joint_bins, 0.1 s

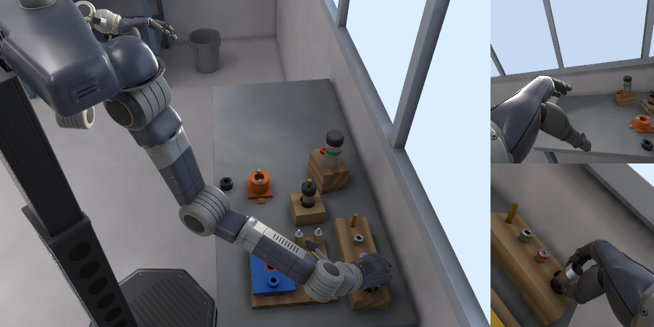R joints 72 28 1 46 60 -55 -87, 382 -641 96, 33 -9 -94, 91 -24 34, 26, tips 15 22 124, 23 63 125, 6 62 125, -10 43 56, -22 42 51. L joints 63 10 -20 116 74 -97 -23, 402 229 382, 21 -61 -76, -87 23 -43, 96, tips 15 12 123, 21 -106 124, 4 -106 125, -13 -107 122, -28 -104 102. Torso joints 790. Base. Camera -222 -862 1085, 47 53 -71, 73 -68 -3

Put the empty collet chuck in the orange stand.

128 127 127 134 125 125 133 27 128 128 128 128 128 128 128 128 128 128 128 128 128 128 128 128 128 128 128 128 128 128 255 128 128 128 128 128 128 128 128 128 128 128 128 128 128 128 128 128 128 128
